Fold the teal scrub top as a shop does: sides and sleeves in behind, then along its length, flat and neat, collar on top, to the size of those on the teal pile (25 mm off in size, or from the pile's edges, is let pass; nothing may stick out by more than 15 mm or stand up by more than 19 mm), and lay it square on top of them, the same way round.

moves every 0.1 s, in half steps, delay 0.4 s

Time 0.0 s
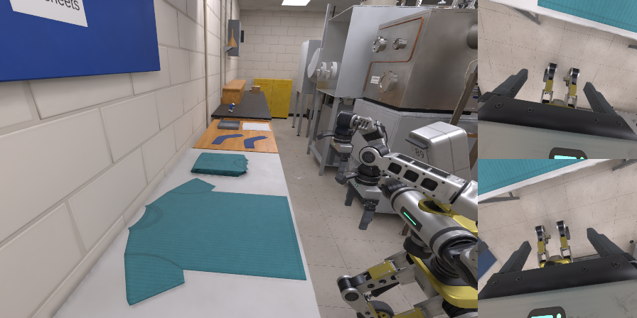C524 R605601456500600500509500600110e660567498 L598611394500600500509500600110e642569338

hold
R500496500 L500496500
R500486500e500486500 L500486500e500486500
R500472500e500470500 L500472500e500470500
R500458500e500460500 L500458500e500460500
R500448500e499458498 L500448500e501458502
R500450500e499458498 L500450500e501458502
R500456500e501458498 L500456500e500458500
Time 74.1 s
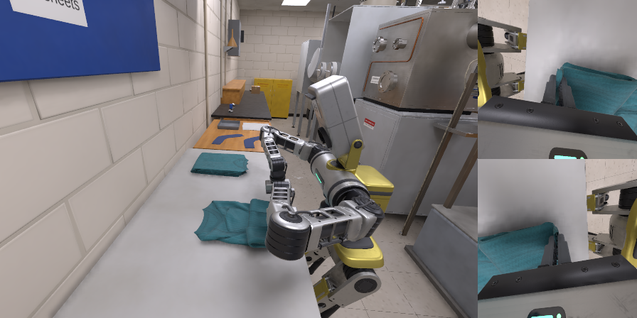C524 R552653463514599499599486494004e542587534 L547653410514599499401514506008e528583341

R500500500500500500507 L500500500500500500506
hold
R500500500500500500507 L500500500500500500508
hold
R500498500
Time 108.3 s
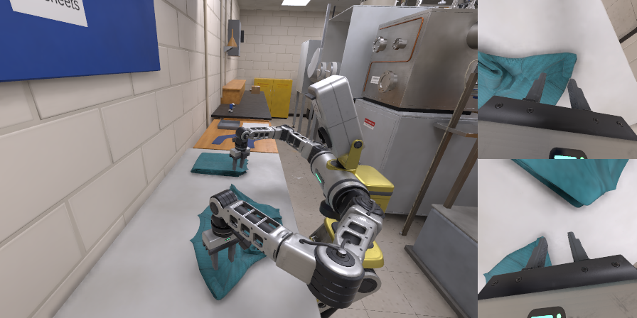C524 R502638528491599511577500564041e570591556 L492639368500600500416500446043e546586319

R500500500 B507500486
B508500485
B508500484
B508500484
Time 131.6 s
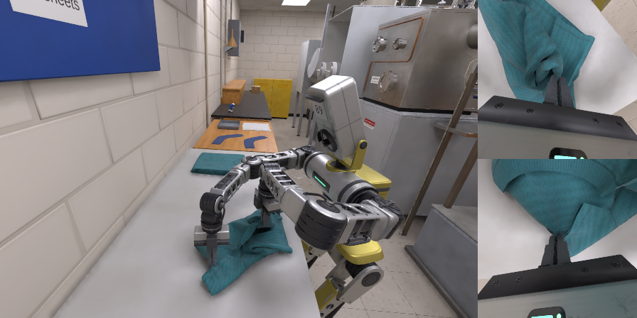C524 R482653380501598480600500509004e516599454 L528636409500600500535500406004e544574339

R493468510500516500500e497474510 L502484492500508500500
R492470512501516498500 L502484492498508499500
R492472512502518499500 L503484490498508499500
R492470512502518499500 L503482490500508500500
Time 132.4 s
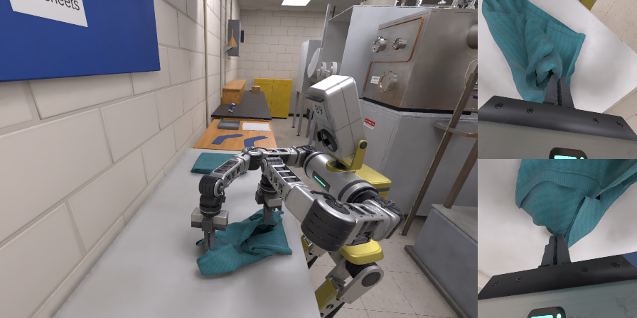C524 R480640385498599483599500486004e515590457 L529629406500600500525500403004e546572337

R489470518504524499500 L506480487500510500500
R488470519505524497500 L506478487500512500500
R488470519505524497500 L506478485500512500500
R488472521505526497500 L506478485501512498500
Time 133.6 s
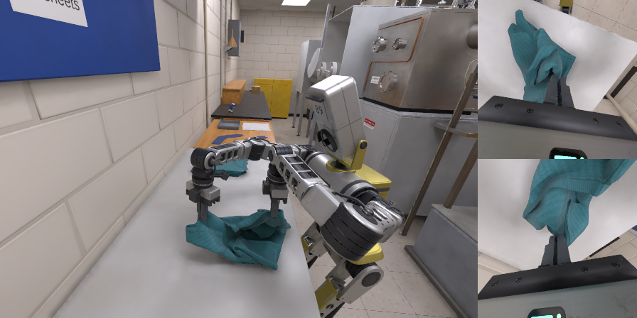C524 R472621397497600492577498437004e516580458 L533615397500600500499500400004e554569329

R492470529503532497500 L506470481500516500500
R491468531503534497500 L506470481501516498500
R493468531503534497500 L504472480499516498500
R497470530503534497500 L502472480498516499500e515490492
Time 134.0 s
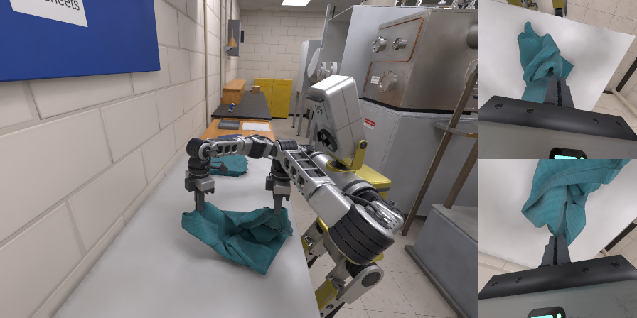C524 R469615403498600497560499420004e518577457 L534609393500600500489500401004e557568327

R499468533502536499500 L501470482500516500500e521482492
R501466534502536499500 L499470481500518500500e525478493
R503464532502534499500 L499470481500518500500e527476493
R505464533501534498500 L497470480500518500500e526476495
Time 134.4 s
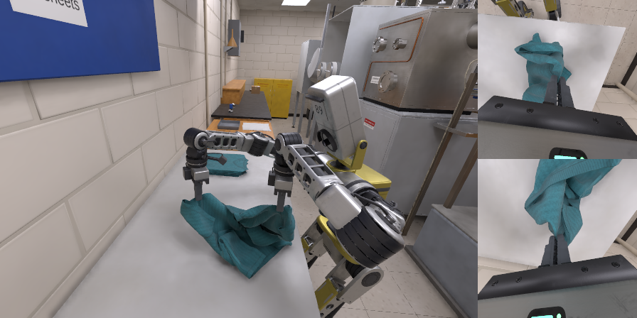C524 R468609409499600499542499409004e519574456 L535603389500600500478500402004e559568325

R509464534500534500500 L497468480500518500500e524478497
R508464536500536500500 L497468480500518500500e524478497
R508464536500536500500 L497470480500516500500e525478499
R509464534500534500500 L497470480500516500500e525478501
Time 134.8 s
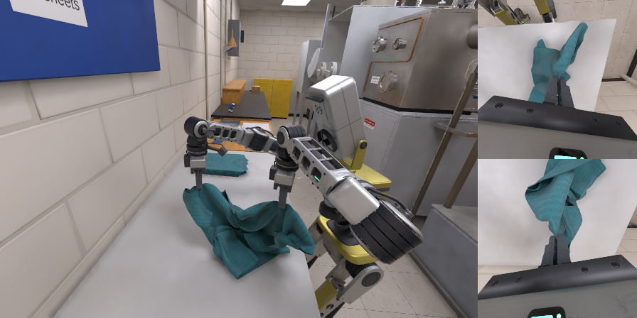C524 R468601416500600501513501401004e519570460 L535596385500600500464500407004e564563323

R511466534500532500500 L497470480500518500500e522480502
R512466537500532500500 L497470482499518502500e520480502
R512468537500532500500e510472536 L497472482499516502500e520480504
R513468535500532500500e516468532 L497474482498516499500e520480504
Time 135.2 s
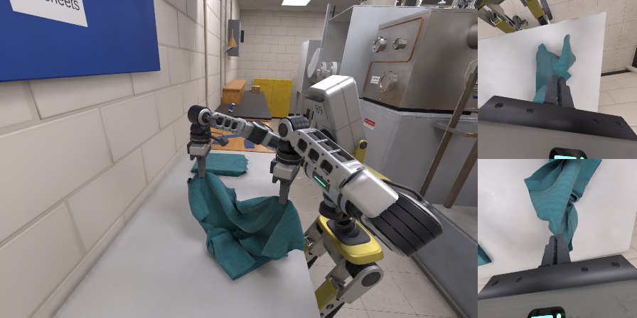C524 R469594423500600500490500401004e519565468 L534590381500600500454500411004e570559322

R513470533500532500500e516470532 L499474483498516499500e515484504
R513472533500532500500e516472532 L498476485500516500500e512488503
R513474533500530500500e516474530 L496478486500516500500e510492503
R513476533500528500500e514478529 L496478484500516500500e508492502
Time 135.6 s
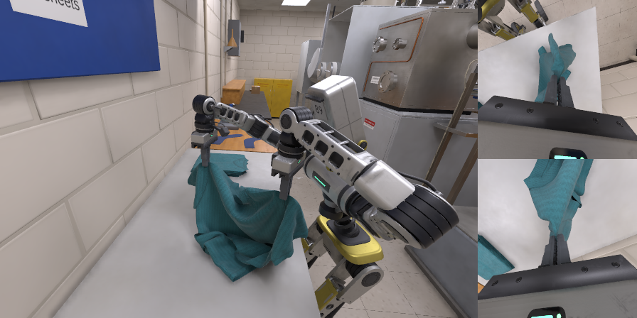C524 R472586432500600500464500407004e520561476 L534583377500600500442500419004e574554323

R514478531501528498500e512482529 L498480487500516500500e507492504
R514480529501526498500e516482525 L497482489500514500500e507492504
R515482527500526500500e520480525 L497484489500514500500e507492506
R517482528500524500500e517482526 L497486489500514500500e507492506
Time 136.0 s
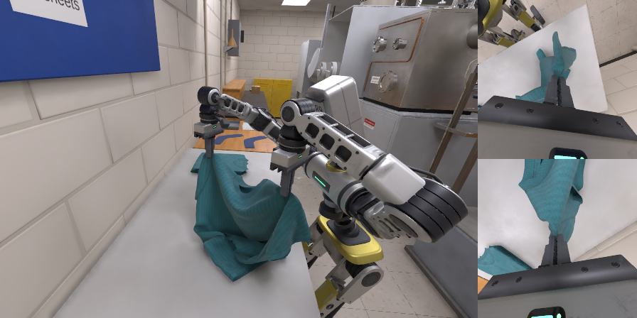C524 R475580439499600500443500418004e523554483 L533578373500600500433500426004e577552324

R519484526500524500500 L495486490500512500500e505492506
R520486525500524500500 L492488491500512500500e504490507
R522488523500522500500e519482528 L492490493500512500500e504490507
R527486522501520498500e526478526 L492490493500512500500e502492507
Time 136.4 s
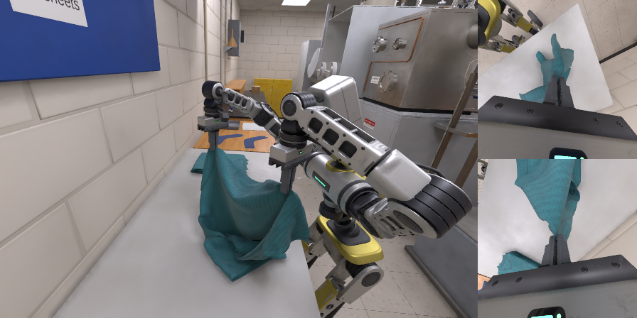C524 R478576445500600500428500430004e526550489 L532574371500600500425500434004e579550324

R529488521501518498500e526480526 L492490493500512500500
R527490520500518500500e521488527 L490490493500510500500
R528490519500518500500 L489490495498510499500
R528490519500518500500 L489492495498510499500e500492508
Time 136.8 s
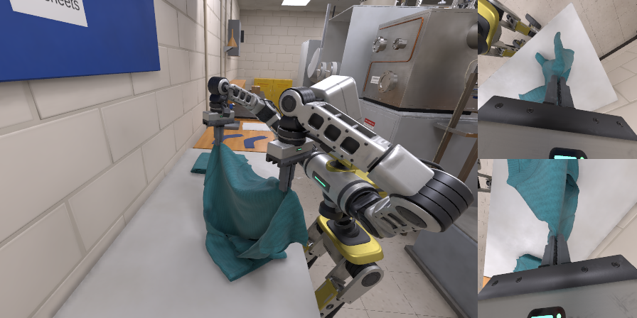C524 R483573450500600500418500443004e530547495 L531572369500600500419500441004e580548326

R528490517500516500500 L489494495499510502500e504488507
R528492517500516500500 L491494495499508502500e504492507
R527492516501514498500 L491494495500508500500e498496508
R527492516501514498500 L490494497500508500500
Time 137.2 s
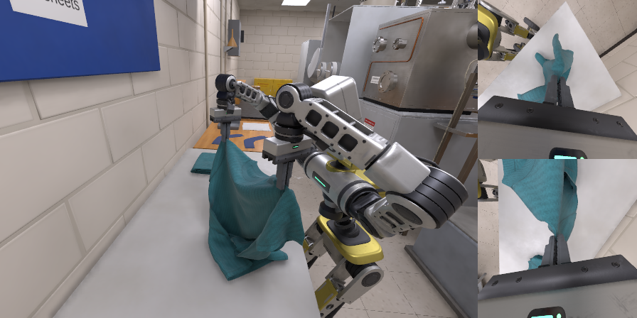C524 R489571455500600500411500455004e535544501 L529570368501600500415500447004e579548327

R525494514500514500500 L490494497500508500500
R525494514500514500500 L491494495500508500500
R525494514500512500500 L490494497500508500500
R523494513500512500500 L490496497500506500500
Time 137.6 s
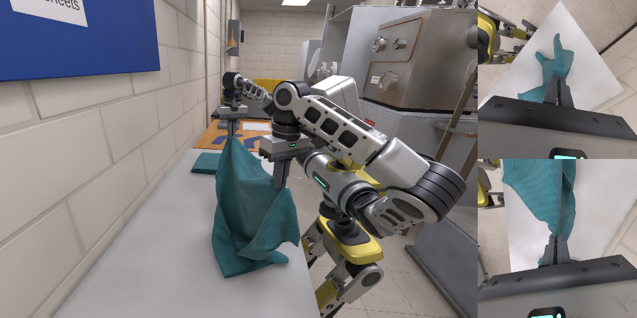C524 R495569458500600500406500465004e539543507 L526569367500600500412500453004e579546329

R523494513500512500500 L492496498500506500500
R521496512501512498500 L493496496500506500500
R514498508
L498500499500502500500
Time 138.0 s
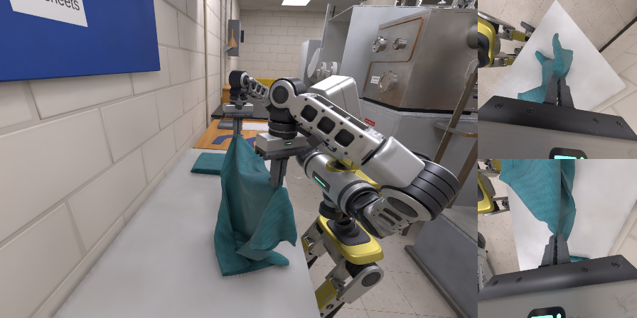C524 R500568461500600500403500475004e543542511 L524567366500600500409500458004e577546330

hold
hold
hold
hold
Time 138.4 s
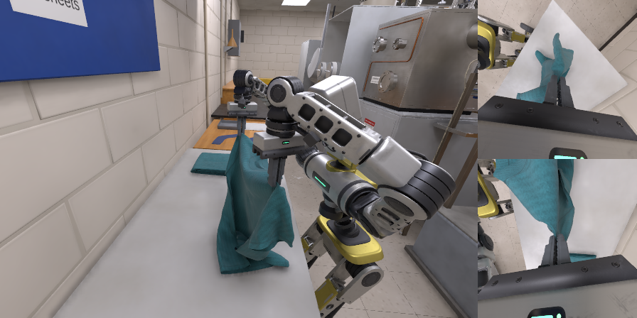C524 R504567463500600500402500481004e545541514 L523567365500600500408500461004e576546330

R498498499
hold
R500498500
hold
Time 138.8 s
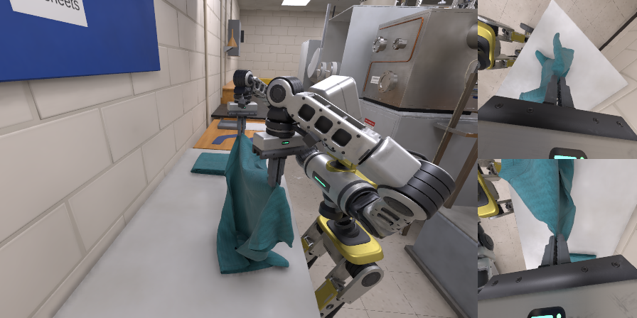C524 R504567463500600500402500481004e545541514 L523567365500600500408500461004e576546330

hold
hold
hold
hold
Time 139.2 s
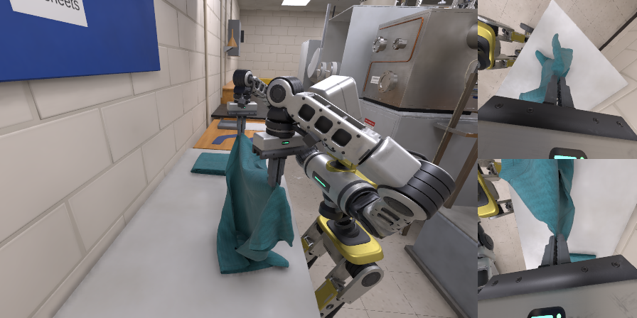C524 R504567463501600500402501481004e545541514 L523567365500600500408500461004e576546330

hold
hold
hold
hold
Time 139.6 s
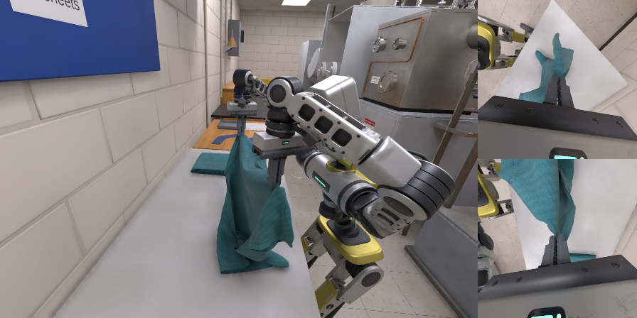C524 R504567463500600500402500481004e545541514 L523567365500600500408500461004e576546330

hold
hold
hold
hold
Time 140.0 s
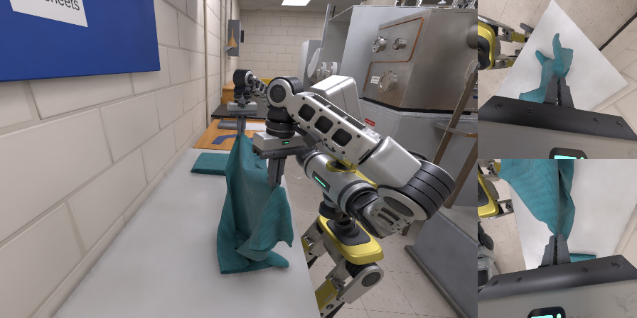C524 R504567463500600500402500481004e545541514 L523567365500600500408500461004e576546330

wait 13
R498488499498500506500 L498486499498500506500
R496474501499500512500 L496474499497502510500
R494464500497500516500 L494464498496502513500
R494460498497500516500 L492460498496500515500
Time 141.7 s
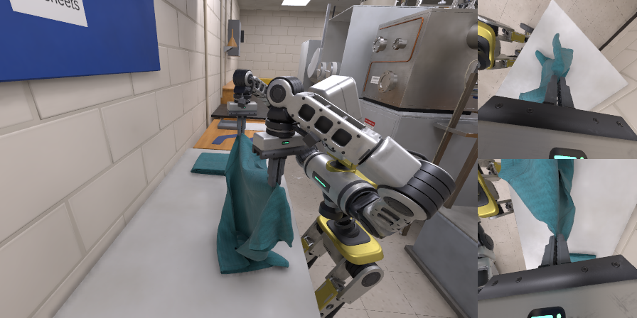C524 R504567463500600500402500481004e545541514 L523567365500600500408500461004e576546330

R490454499497502518500 L490454497496500520500e517480513
R490446499496500522500 L491446495495502524500
R490436499494500527500 L491436495494502527500
R488428499495500530500 L488428497494500527500
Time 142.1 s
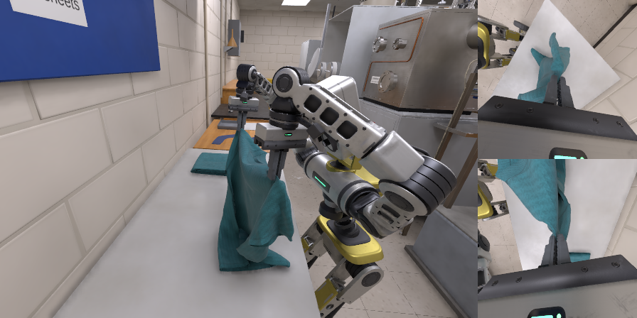C524 R503561463492600498402492481004e547540514 L522561365492600498408492462004e577544331

R485422500495500532500 L487422496493500531500
R485418500492500533500 L485418494492502533500
R485414500492500533500 L485416494492502533500
R485414500494500534500 L485414494492500533500
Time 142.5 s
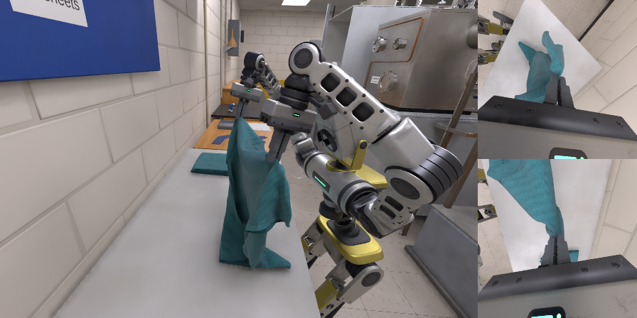C524 R500549463475597495405474482004e550537512 L520549364475597495411475463004e580540334

R486418498494500534500 L485418496492500533500e519478528
R487422500495500532500 L487422496493502531500
R487430500496500528500 L491430495494502529500
R490438499495500526500 L490438497495500526500
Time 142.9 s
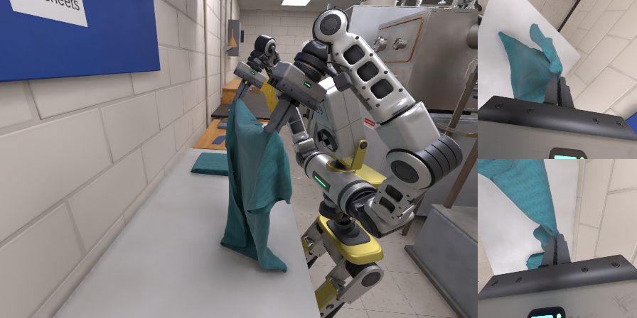C524 R497531463453588491414452483004e555533509 L517531363453588491419453465004e583536339

R492448498496500522500 L490448497496500522500
R494454500497500518500 L492456498497500518500
R494462500497500516500 L495462496496500515500
R494468498498500514500 L497468497497500512500
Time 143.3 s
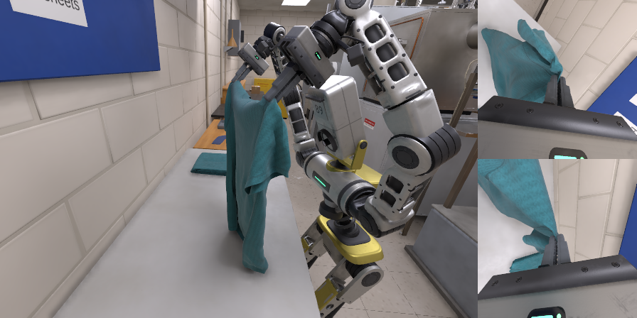C524 R495516463437577488425436485004e559530505 L515517362437576488429436469004e586532345

R498480501 L498480499498500508500
hold
hold
L500500500
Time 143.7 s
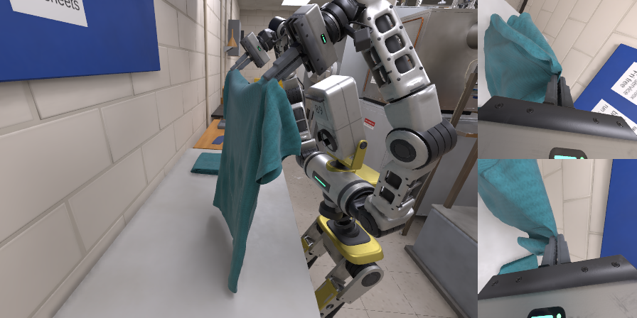C524 R493506462426566486435425487004e560529502 L513506361426566485440426471004e587530349

hold
B498500493
B494500478
L499500502 B490500460
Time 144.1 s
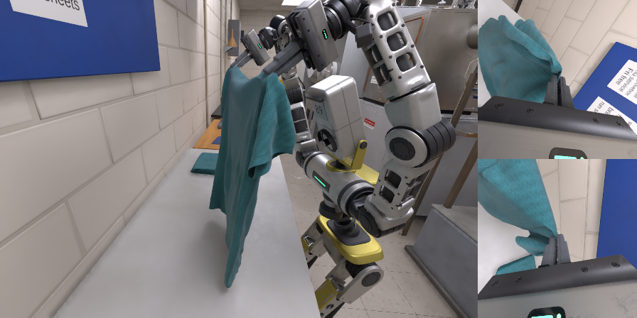C524 R493504462425564486437423487004e561529501 L513504361425564485441424471004e587530350

Re508498500 B486501447
B484501440
R502498501 L502498501 B484501440
B486501449
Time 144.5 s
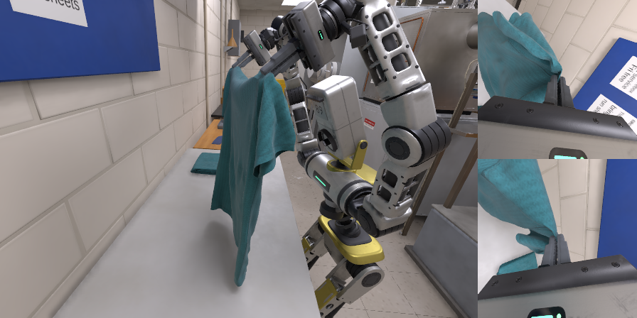C524 R496504467424565489436424490004e564529502 L511504365424564488440425473004e586530350

B490500464
B495500482
L499502496 B495500496
R497502497 B486500502
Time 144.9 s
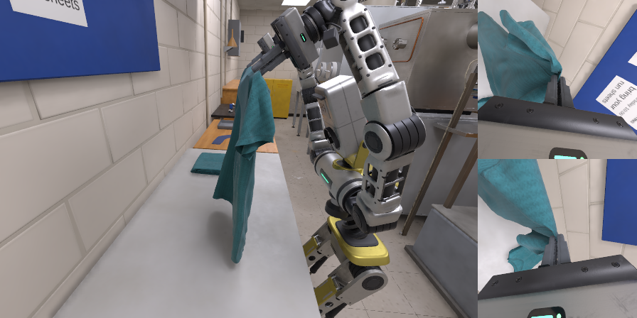C524 R510504487423564502436423501004e583528509 L508504384423564502436424484004e578530356

B473500501
B461500500
B452500500
B444500500
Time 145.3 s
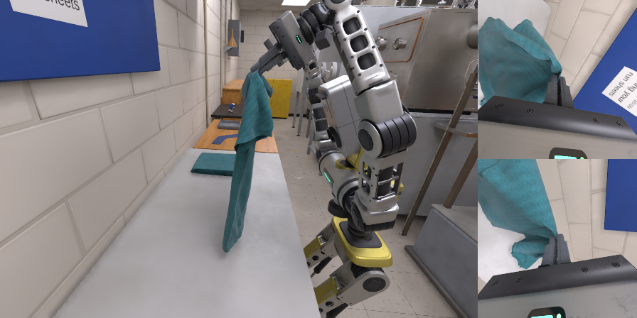C524 R515504492424565506436424504003e592528511 L508505389424564505435425487004e577530358

B438500499
B435500499
B434500500
B436500500
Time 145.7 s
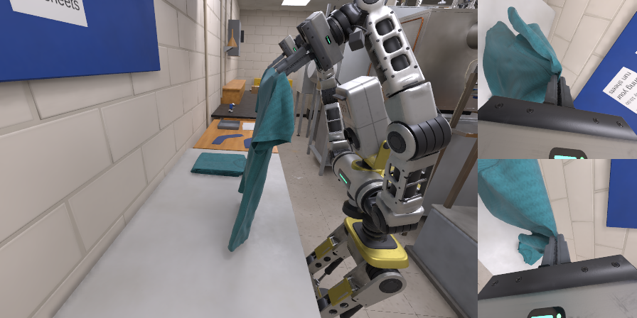C524 R533504490424564506436424504003e607528510 L526504388424564505436425487004e592530357

B440500500
B447500500
B455500500
B465500500
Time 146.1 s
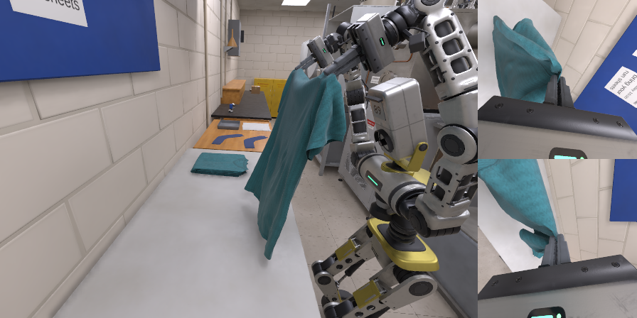C524 R558504489424564506436423504003e634528508 L551504386423564505436424487004e619530355

B477500500
B489500500
hold
hold
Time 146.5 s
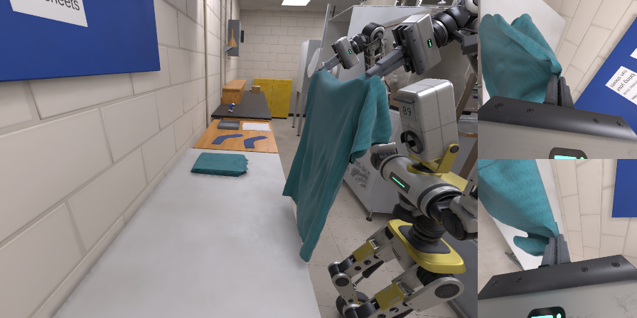C524 R584504487424564506436423504003e658528506 L576504384423564505436424487004e643530353

hold
hold
hold
hold
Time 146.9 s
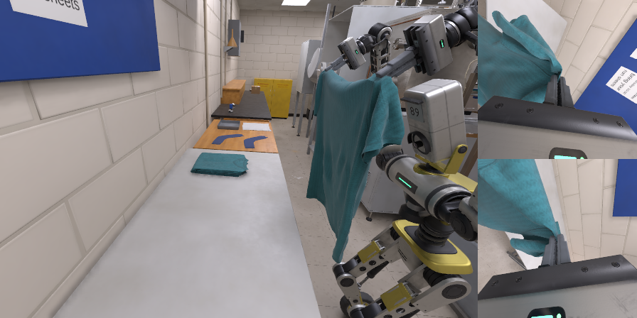C524 R588504486424564506436423504004e664528505 L580504384424564505436424487004e649530353

hold
hold
hold
hold
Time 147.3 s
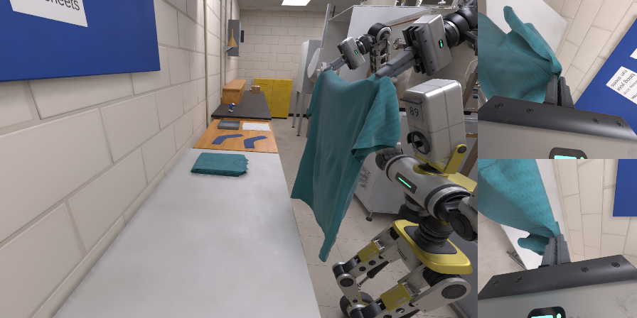C524 R588504486424564506436424504003e664528505 L580504384424564505436425487004e649530353

hold
hold
hold
hold
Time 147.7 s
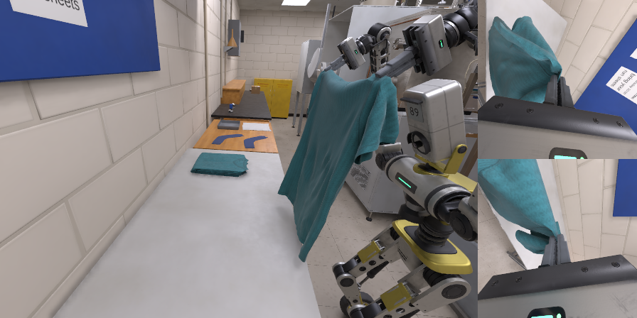C524 R588504486424564506436423504003e664528505 L580504384424564505436424487004e649530353

hold
hold
hold
hold
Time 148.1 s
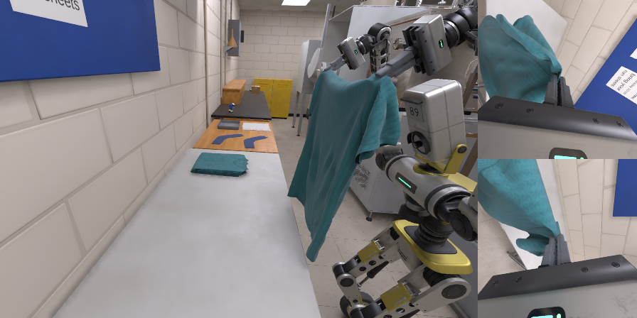C524 R588504486424564506436424504003e664528505 L580504384424564505436424487004e649530353

hold
hold
hold
hold
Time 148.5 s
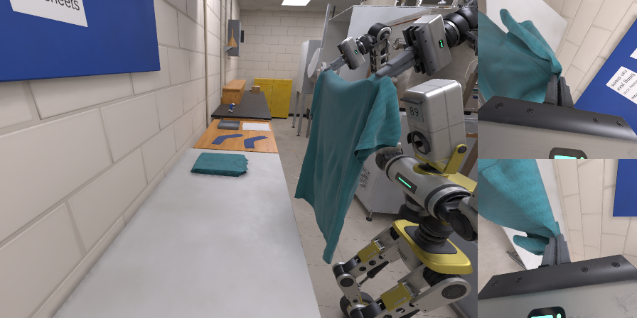C524 R588504486424564506436424504003e664528505 L580504384424564505436424487004e649530353

hold
hold
hold
hold
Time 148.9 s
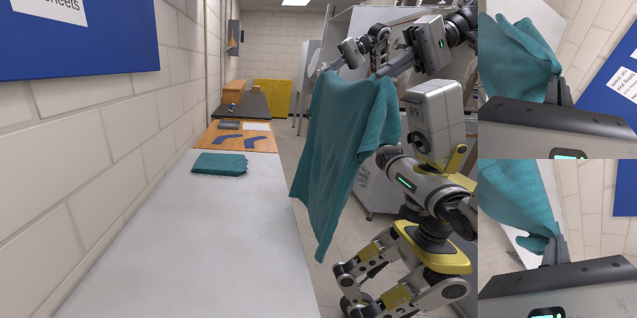C524 R588504486424564506436424504003e664528505 L580504384424564505436424487004e649530353

hold
hold
hold
hold
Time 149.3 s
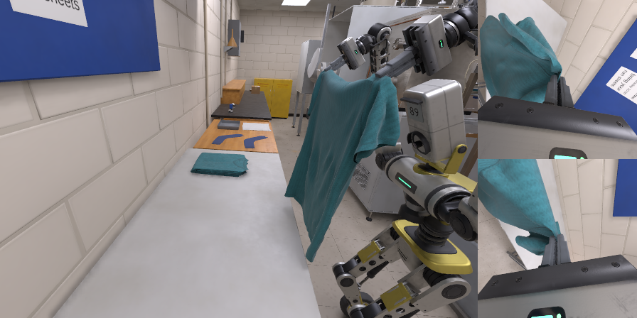C524 R588504486424564506436424504003e664528505 L580504384424564505436424487004e649530353

hold
hold
hold
hold
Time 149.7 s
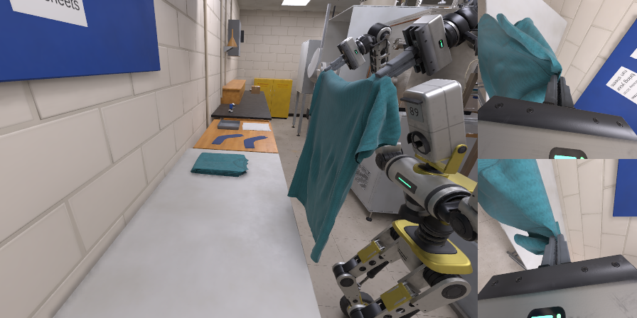C524 R588504486424564506436424504003e664528505 L580504384424564505436424487004e649530353

hold
hold
hold
hold
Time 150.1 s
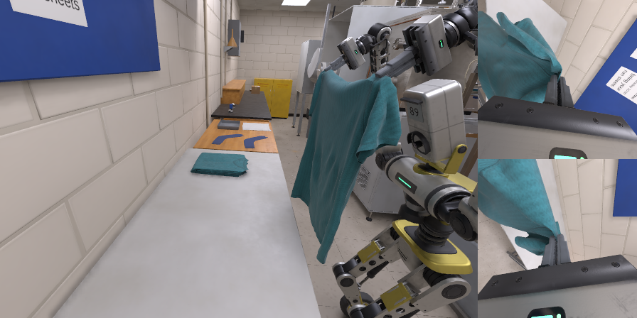C524 R588504486424564506436424504003e664528505 L580504384424564505436424487004e649530353

hold
hold
hold
hold
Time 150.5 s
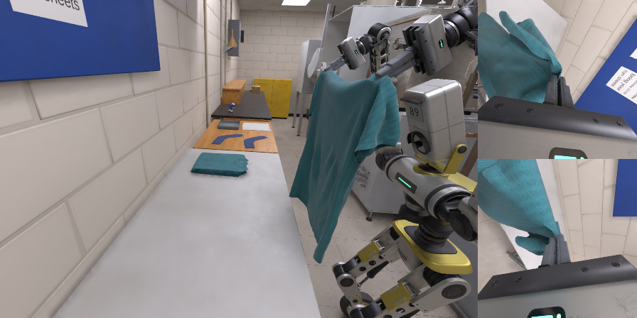C524 R588504486424564506436424504003e664528505 L580504384424564505436424487004e649530353

hold
hold
hold
hold
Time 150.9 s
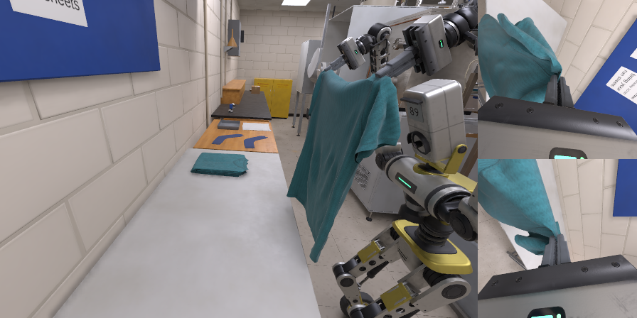C524 R588504486424564506436424504003e664528505 L580504384424564505436424487004e649530353

hold
hold
hold
hold
hold
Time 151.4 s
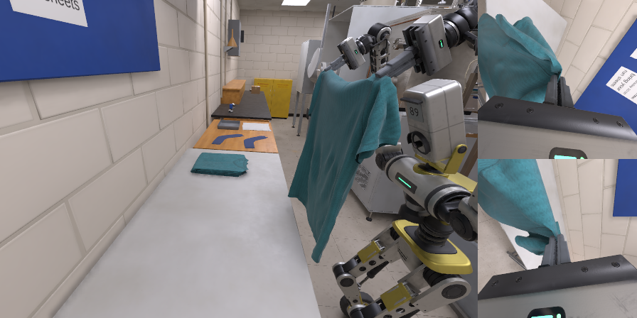C524 R588504486424564506436424504003e664528505 L580504384424564505436424487004e649530353

hold
hold
hold
hold
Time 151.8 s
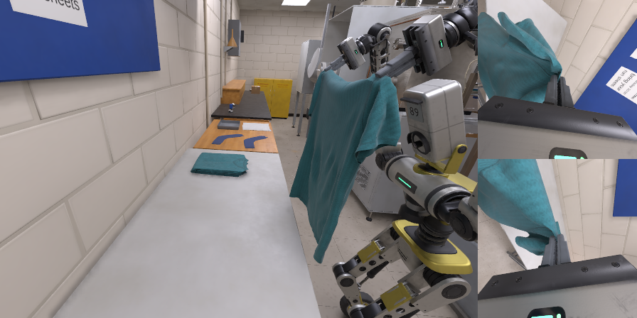C524 R588504486424564506436424504003e664528505 L580504384424564505436424487004e649530353

hold
hold
hold
hold
hold
